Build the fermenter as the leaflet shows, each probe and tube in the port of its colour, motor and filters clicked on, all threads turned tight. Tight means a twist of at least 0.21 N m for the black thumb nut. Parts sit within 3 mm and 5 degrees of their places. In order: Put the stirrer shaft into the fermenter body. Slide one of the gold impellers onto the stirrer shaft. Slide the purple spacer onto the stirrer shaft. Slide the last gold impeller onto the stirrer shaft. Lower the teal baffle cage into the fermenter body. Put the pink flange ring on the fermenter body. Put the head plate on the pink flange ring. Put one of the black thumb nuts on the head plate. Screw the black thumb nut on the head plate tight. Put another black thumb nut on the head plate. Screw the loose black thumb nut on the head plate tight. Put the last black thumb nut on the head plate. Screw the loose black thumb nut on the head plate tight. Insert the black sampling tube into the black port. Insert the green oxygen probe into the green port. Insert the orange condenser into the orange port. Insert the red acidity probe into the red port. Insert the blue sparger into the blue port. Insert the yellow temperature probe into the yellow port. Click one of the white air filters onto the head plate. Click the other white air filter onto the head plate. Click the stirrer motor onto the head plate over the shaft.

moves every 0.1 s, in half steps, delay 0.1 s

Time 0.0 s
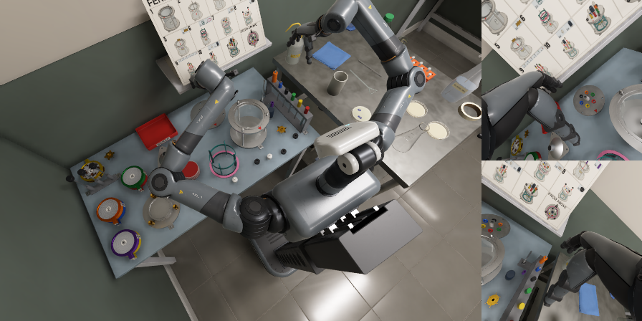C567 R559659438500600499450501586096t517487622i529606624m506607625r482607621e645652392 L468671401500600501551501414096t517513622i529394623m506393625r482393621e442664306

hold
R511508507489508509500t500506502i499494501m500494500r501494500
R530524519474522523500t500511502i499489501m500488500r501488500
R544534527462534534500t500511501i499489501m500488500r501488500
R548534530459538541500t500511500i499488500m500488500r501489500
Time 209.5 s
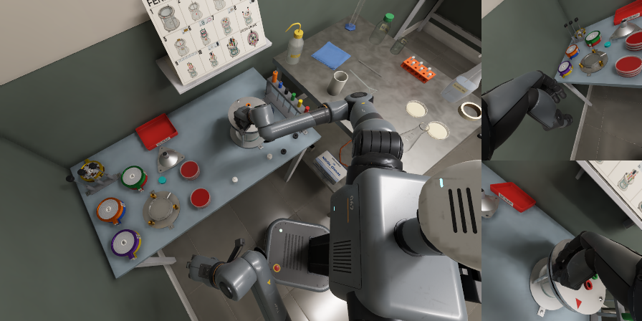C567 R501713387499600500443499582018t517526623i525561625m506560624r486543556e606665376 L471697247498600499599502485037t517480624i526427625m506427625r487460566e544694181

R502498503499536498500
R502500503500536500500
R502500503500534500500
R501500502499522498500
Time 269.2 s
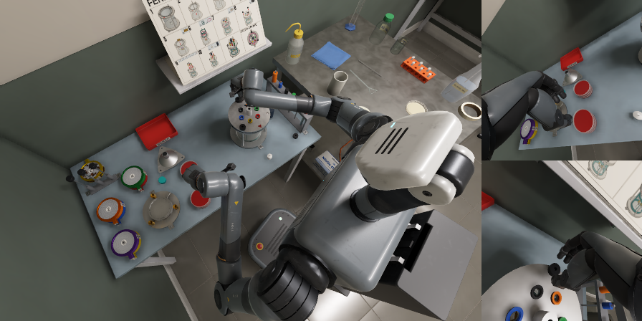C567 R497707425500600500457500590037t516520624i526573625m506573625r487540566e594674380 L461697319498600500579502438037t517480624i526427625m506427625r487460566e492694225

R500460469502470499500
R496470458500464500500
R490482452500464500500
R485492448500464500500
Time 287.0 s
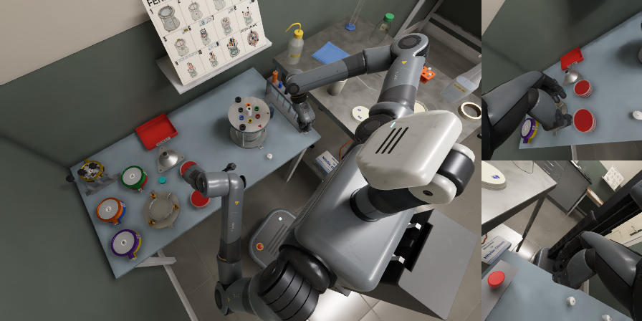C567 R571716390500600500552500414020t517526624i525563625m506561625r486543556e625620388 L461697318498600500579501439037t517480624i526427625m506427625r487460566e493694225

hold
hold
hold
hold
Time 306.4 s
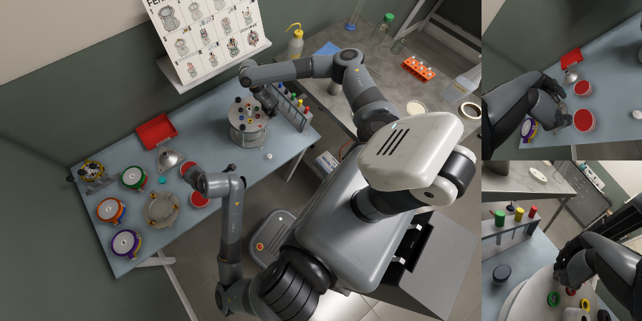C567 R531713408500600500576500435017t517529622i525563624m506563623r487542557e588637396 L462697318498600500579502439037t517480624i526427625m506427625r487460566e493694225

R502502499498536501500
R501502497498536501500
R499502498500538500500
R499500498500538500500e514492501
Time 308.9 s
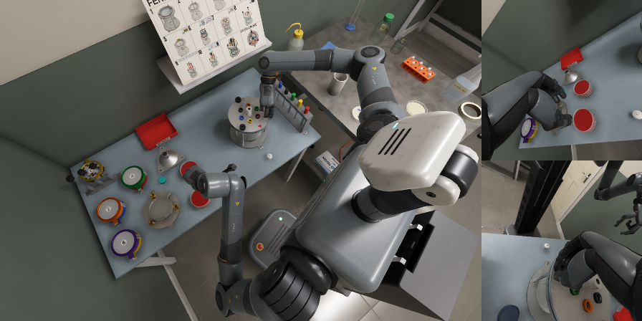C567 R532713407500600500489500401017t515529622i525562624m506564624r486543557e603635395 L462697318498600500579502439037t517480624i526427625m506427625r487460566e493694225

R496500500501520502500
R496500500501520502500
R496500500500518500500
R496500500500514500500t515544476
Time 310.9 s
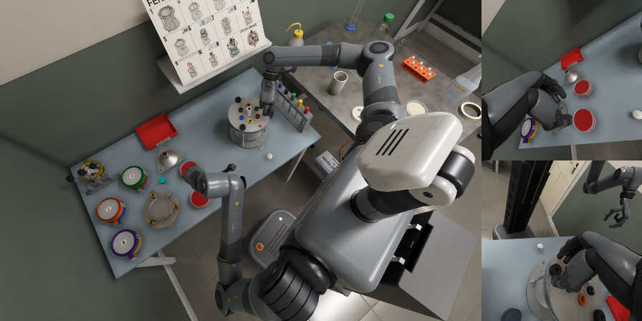C567 R532708407500600500476500403036t517520624i526573625m506573625r487540566e607630395 L462697318498600500579502439037t517480624i526427625m506427625r487460566e493694225

Rm500501500
R502500499
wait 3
R503478501500502500500t500504499i500498499m500498499
R507460508500504500500t501508499i500496499m500496499r500500499
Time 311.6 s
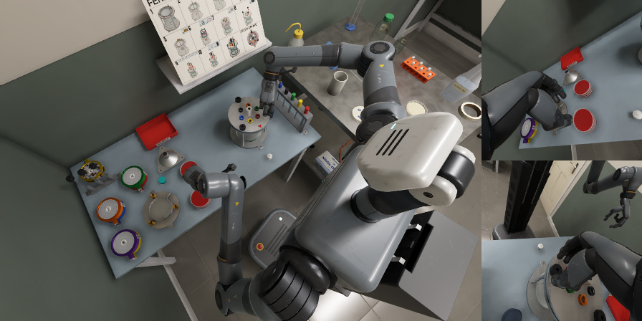C567 R532708407500600500476500403036t517520624i526573625m506573625r487540566e608630395 L462697318498600500579502439037t517480624i526427625m506427625r487460566e493694225

R523462531500514500500t500503500i500498500m500499500r500500501
R542476554500524500500t501504499i500498500m500498500r500500499
R554490575500528500500t500497500i500501500m500500501r500500501
R559502588500530500500t500497500i500501500e516492495
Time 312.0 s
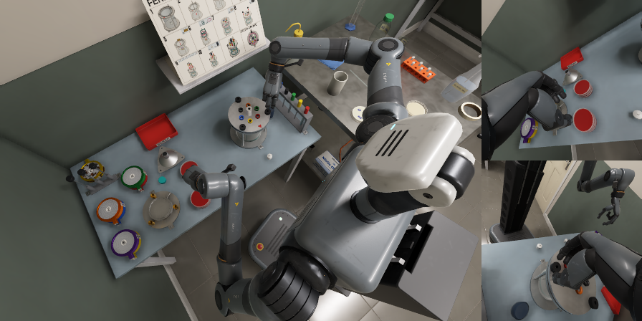C567 R537701413500600500466500406029t517525623i526570625m506571624r487540566e612626394 L462697318498600500579502439037t517480624i526427625m506427625r487460566e493694225

R560514590499530498500e505498497
R555520588500532500500
R551536581500532500500
R544550574500530500500
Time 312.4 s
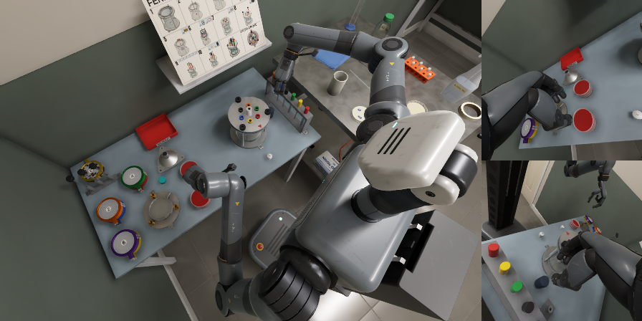C567 R550703433500600500445500417031t517523623i526571624m506571625r487540567e614626393 L462697318498600500579502439037t517480624i526427625m506427625r487460566e493694225

R533554555502524499500
R520548534502516499500
R508528514
hold
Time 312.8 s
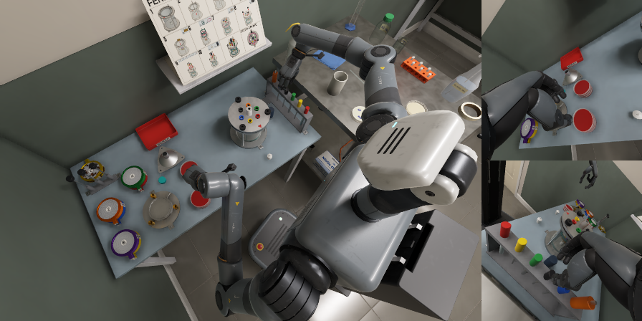C567 R558714445500600500430500428032t517523623i526571624m506571625r487540567e610634394 L462697318498600500579502439037t517480624i526427625m506427625r487460566e493694225

R499498498
hold
hold
hold
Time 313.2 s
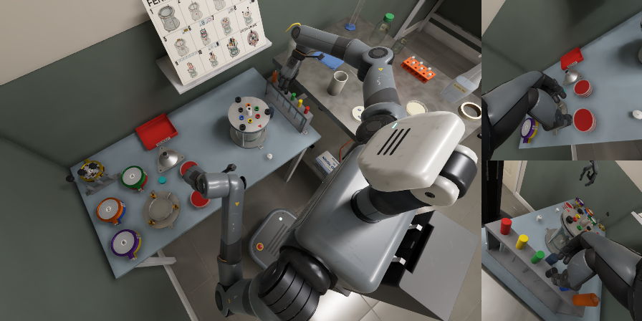C567 R558715445500600500430500428032t517523623i526571624m506571625r487540567e609635394 L462697318498600500579502439037t517480624i526427625m506427625r487460566e493694225

hold
R501514502
R501530502
R501536502
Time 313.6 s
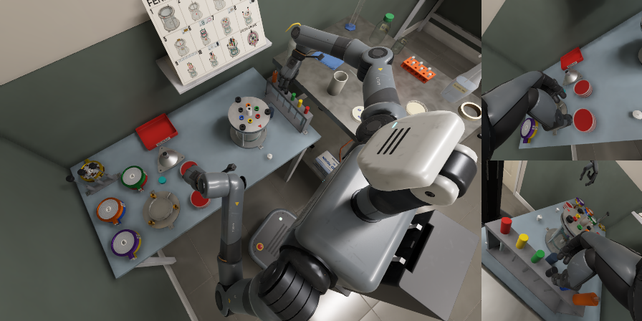C567 R558716446500600500430500428032t517523623i526571624m506571625r487540567e609635394 L462697318498600500579502439037t517480624i526427625m506427625r487460566e493694225

R499532503500502500500
R500520500
hold
hold
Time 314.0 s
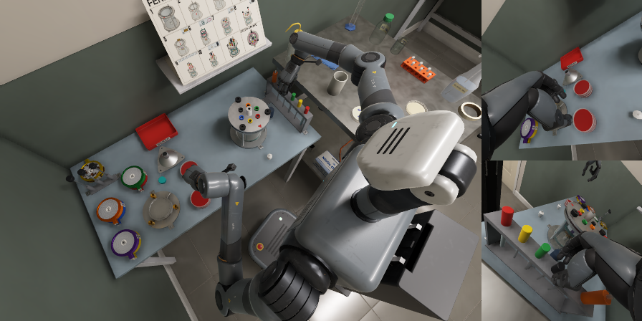C567 R558723446500600500430500429032t517523623i526571624m506571625r487540567e606639394 L462697318498600500579502439037t517480624i526427625m506427625r487460566e493694225

Rt500502500i500498500m500496499
Rt500505500i500496500m500494499
Ri500496500
Rt500504500i500496500m500495500
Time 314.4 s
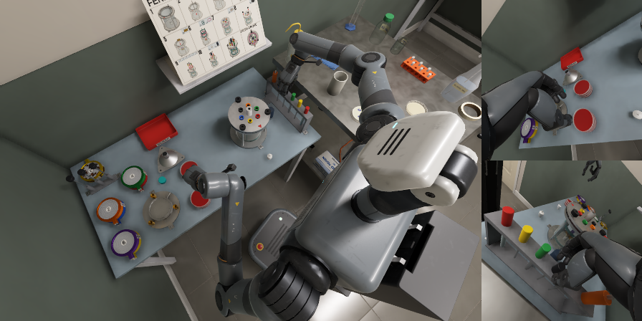C567 R558722446500600500430500429028t517524623i526569625m506568624r487540567e606639394 L462697318498600500579502439037t517480624i526427625m506427625r487460566e493694225

R500500500t500503500i500496500m500496500
Rt500503500i500496500m500496500
Rt500503500i500495500m500495500
Rt500504500i500495500m500496500
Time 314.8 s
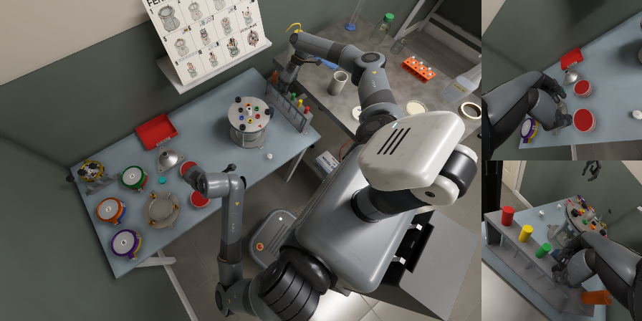C567 R558723446500600500430500429018t517529623i525564625m506562624r487540567e606639394 L462697318498600500579502439037t517480624i526427625m506427625r487460566e493694225

Rt500504500i500495500m500496500
Rt500499500i500499500m500495500
Ri500501500
Rt500502500i500498500m500500499
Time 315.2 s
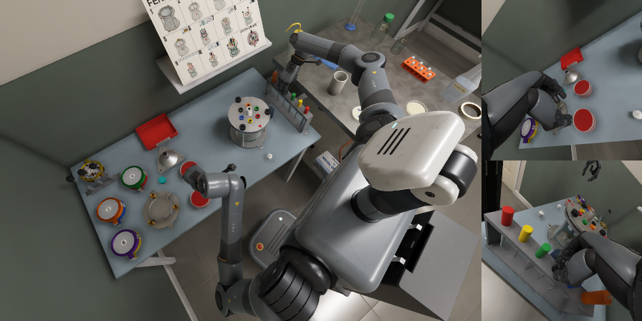C567 R558723446500600500430500429013t517530624i525561625m506558625r487540567e606639394 L462697318498600500579502439037t517480624i526427625m506427625r487460566e493694225

Rt501510498i500495499m500499499r500500499
Rt501512497i499493498r500500497
Rt501512497m500497499
Ri499493498m500496498r500500497
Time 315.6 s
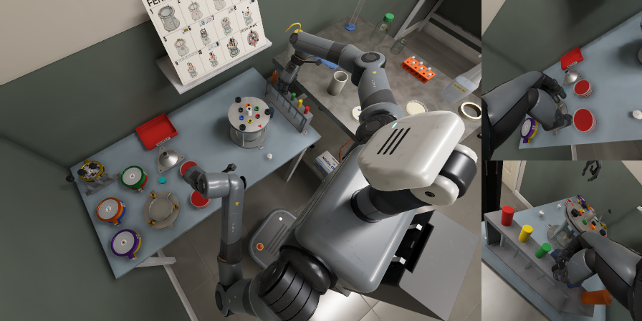C567 R558723446500600500430500429011t517531624i525561625m506557624r487540566e606639394 L462697318498600500579502439037t517480624i526427625m506427625r487460566e493694225

Rr500500497
Rr500500497
Rt501511497i499492497r500500497
R500496500
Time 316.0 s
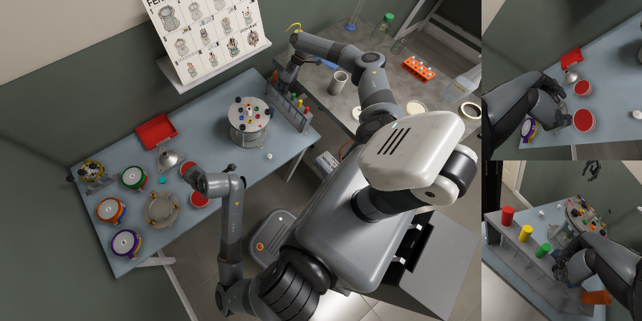C567 R558723446500600500430500429010t517532623i525561625m506556624r487540563e606639394 L462697318498600500579502439037t517480624i526427625m506427625r487460566e493694225

R500474500t501512496r500500497e507480503
R500448500t502512496m500496498
R500432500r500501497
R499428498i499491497
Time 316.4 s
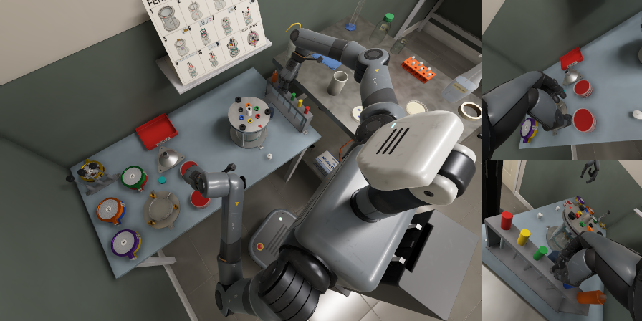C567 R558719446500600500430500429010t516532623i525561625m506556624r487540559e608635394 L462697318498600500579502439037t517480624i526427625m506427625r487460566e493694225

R501426497t502513496r500501499
R500426500r500501499
R500430500r500502499
R499434498
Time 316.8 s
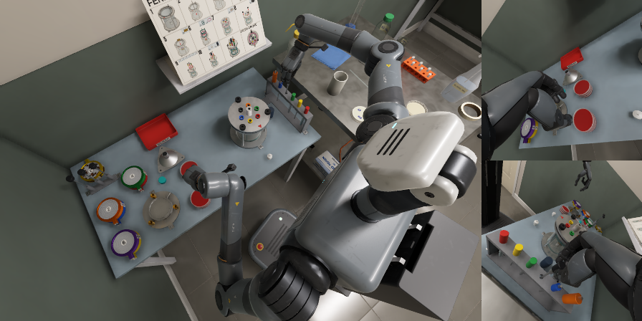C567 R558703446500600500430500429010t517532623i525561625m506556624r487541557e613628393 L462697318498600500579502439037t517480624i526427625m506427625r487460566e493694225

R490440492t502514496m500495498
R476444484500504500500i499490497e510470494
R449444481500506500500e496474500
R426446481500506500500t502515496
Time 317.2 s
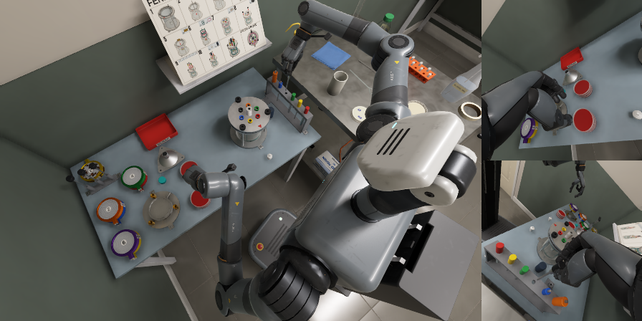C567 R555688444500600500429500430009t517532623i525561625m506556624r486543556e616622392 L462697318498600500579502439037t517480624i526427625m506427625r487460566e493694225

R411454479500506500500
R405464473498508501500
R404470469498508501500
R406476460500506500500
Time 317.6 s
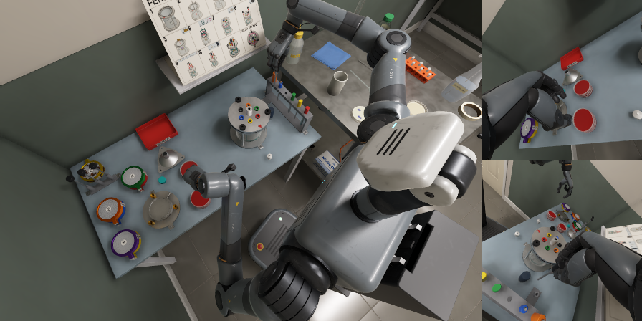C567 R537678440500600500425500434009t517533623i525561625m506556624r486543556e610620394 L462697318498600500579502439037t517480624i526427625m506427625r487460566e493694225

R411480453501506502500
R413484445501508502500e475496505
R416488438500508500500e476492503
R422494432500506500500e478494502
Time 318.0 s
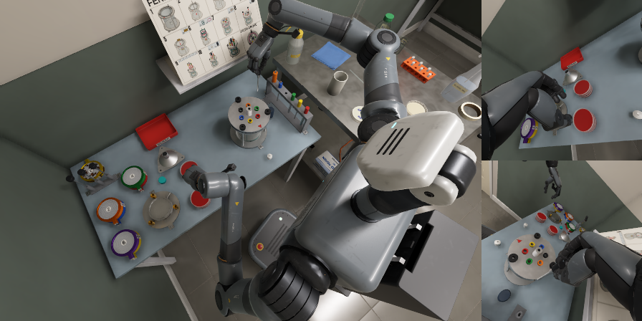C567 R517673430500600500422500438009t517533623i525561625m506556624r486543556e604620395 L462697318498600500579502439037t517480624i526427625m506427625r487460566e493694225

R432502429501506502500
R442512430499506503500
R464526452498506501500
R486536476
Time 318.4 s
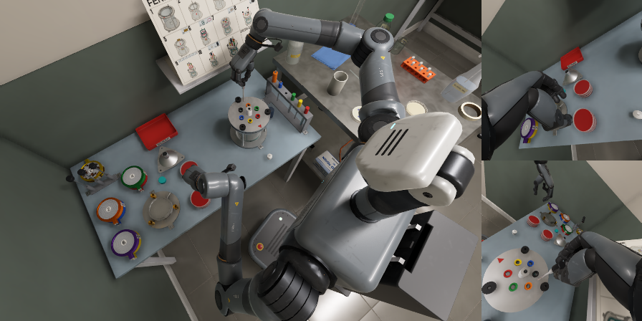C567 R503673416500600500419500441009t517533623i525561625m506556624r486543556e599620396 L462697318498600500579502439037t517480624i526427625m506427625r487460566e493694225

R498526492
hold
hold
R500498500
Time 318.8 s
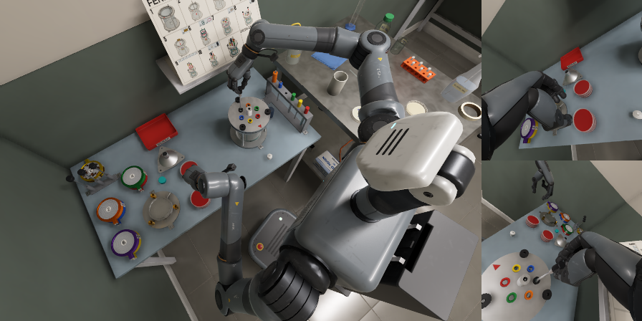C567 R499679411500600499418500443009t517533623i525561625m506556624r486543556e599622396 L462697318498600500579502439037t517480624i526427625m506427625r487460566e493694225

hold
hold
hold
R502510503499500503500
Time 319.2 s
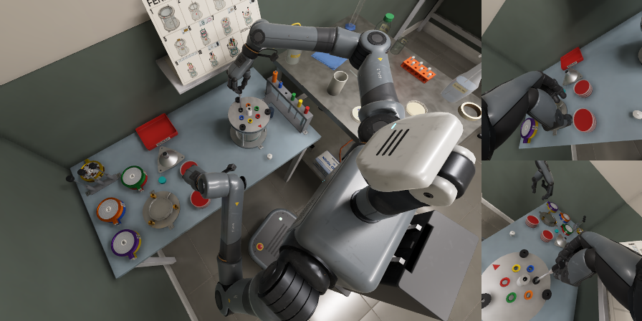C567 R499679411500600500418500443009t517533623i525561625m506556624r486543556e599622396 L462697318498600500579502439037t517480624i526427625m506427625r487460566e493694225

R503520505498500504500
R502524503
R500528500
R500544500
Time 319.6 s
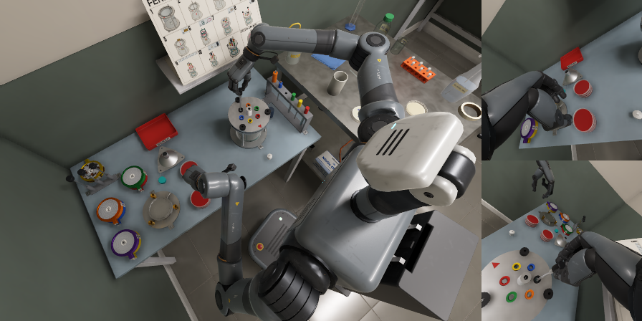C567 R500683412498600498418498443009t517533623i525561625m506556624r486543556e599624396 L462697318498600500579502439037t517480624i526427625m506427625r487460566e493694225

R500562500
R500574500501500502500e491524501
R500576500e487524501
R499566498
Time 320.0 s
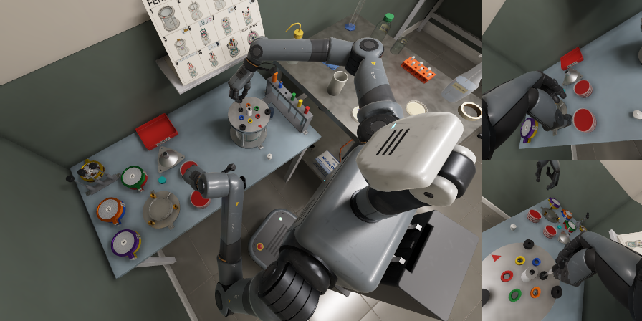C567 R500695412498600499418498443009t517533623i525561625m506556624r486543556e598629396 L462697318498600500579502439037t517480624i526427625m506427625r487460566e493694225

R500550500
R499538498
R502532499
R500518500
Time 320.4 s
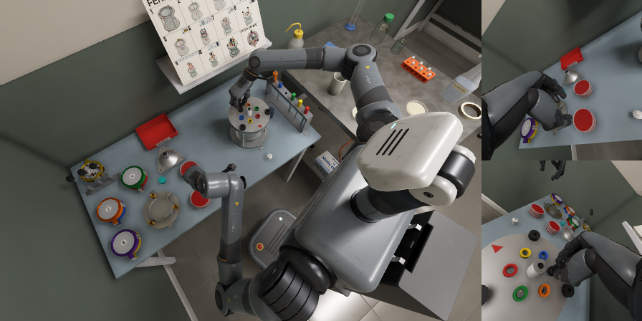C567 R500708412498600499418498443009t517533623i525561625m506556624r486543556e596634396 L462697318498600500579502439037t517480624i526427625m506427625r487460566e493694225

hold
Rt503514495i499489496m500496498
hold
Rt502511497i499491497m500497499
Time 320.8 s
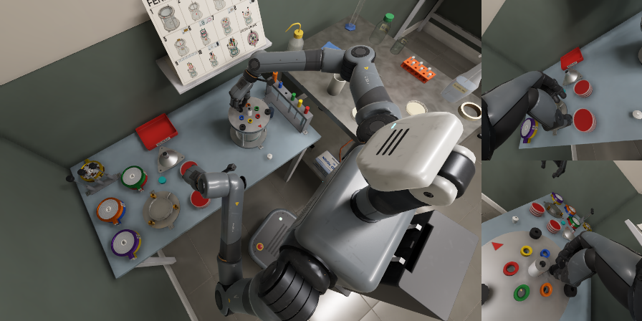C567 R500710412498600499418498443009t517533623i525561625m506556624r486543556e595635396 L462697318498600500579502439037t517480624i526427625m506427625r487460566e493694225

Rt500504499i500497499m500499500
Rt499500500i500501500m500501500
Rt500499500i500502500m500502500
Rt500498500i500502500m500502500
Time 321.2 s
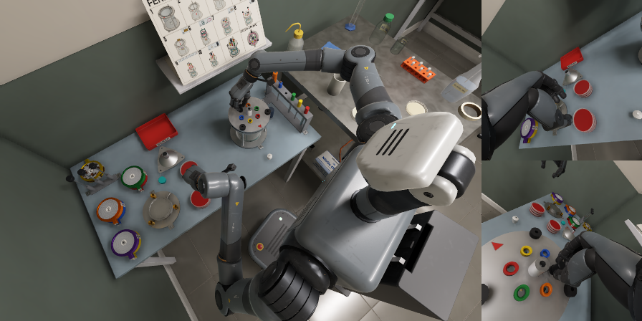C567 R500710412498600499418498443012t517531624i525562625m506557624r486543556e596635396 L462697318498600500579502439037t517480624i526427625m506427625r487460566e493694225

Rt500498500i500502500m500503500
Rt500496500i500504500m500507500r500499502
Rr500499505
Rt500499500i500502499r500499505
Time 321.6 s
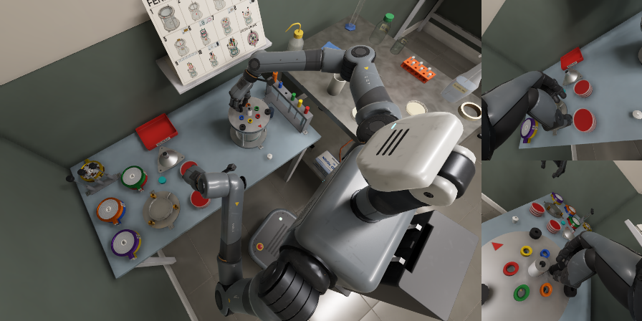C567 R500710412498600499418498443019t517528624i525565625m506562624r486543557e596635396 L462697318498600500579502439037t517480624i526427625m506427625r487460566e493694225

Rr500499505
Ri500499500r500499505
Rr500499505
Rr500499504
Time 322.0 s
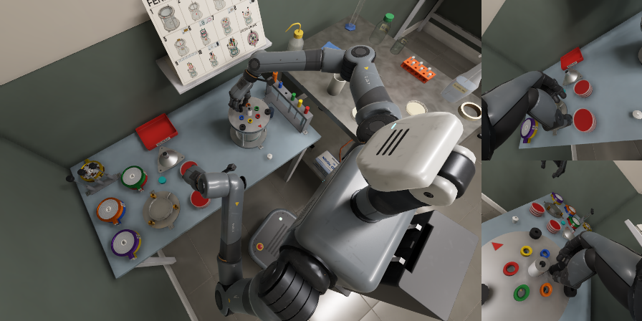C567 R500710412498600499418498443021t517528624i525566625m506565624r487541564e596635396 L462697318498600500579502439037t517480624i526427625m506427625r487460566e493694225

hold
hold
R500476500t500495500i501505500m500506501
R503454501
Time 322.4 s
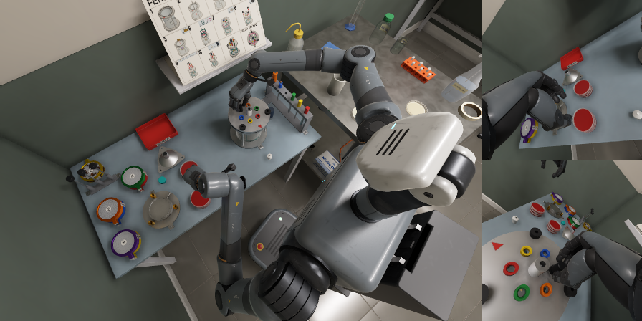C567 R500709412498600499418498443021t517528624i525566625m506565624r487540567e596635396 L462697318498600500579502439037t517480624i526427625m506427625r487460566e493694225

R512448500500504500500t500495500m500505500
R527456502500508500500
R554464512500514500500e555460495
R580476520499520498500
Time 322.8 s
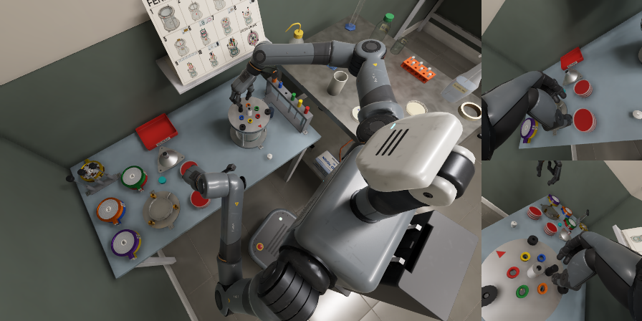C567 R504699413498600499416498446031t517523624i526571625m506571624r487540567e601630396 L462697318498600500579502439037t517480624i526427625m506427625r487460566e493694225

R594486525499524498500
R596496529499524498500
R594502532500522500500
R592508533500522500500
